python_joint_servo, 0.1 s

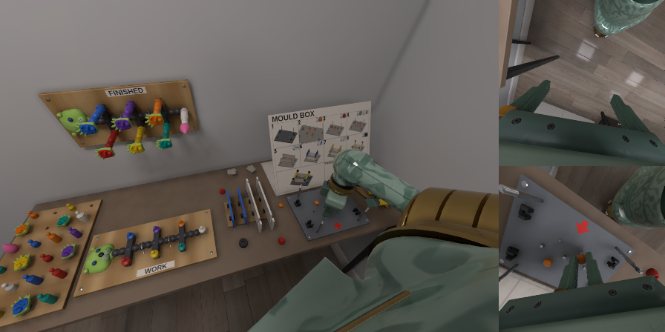R joints -29 46 28 125 94 -120 25, 251 -454 46, 0 1 -100, -42 91 1, 15. L joints 14 117 -46 135 98 -51 130, 252 436 130, 2 -2 -100, -99 13 -2, 110. Torso joints 340. Base. Head -36 44. Camera 132 -48 579, 58 -42 -70, -59 -81 0
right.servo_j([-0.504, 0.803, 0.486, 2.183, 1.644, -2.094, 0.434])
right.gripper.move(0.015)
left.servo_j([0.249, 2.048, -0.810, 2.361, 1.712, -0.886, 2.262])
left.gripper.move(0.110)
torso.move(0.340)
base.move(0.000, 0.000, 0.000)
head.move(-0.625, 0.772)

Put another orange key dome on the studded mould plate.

right.servo_j([-0.502, 0.794, 0.481, 2.181, 1.629, -2.090, 0.427])
right.gripper.move(0.010)
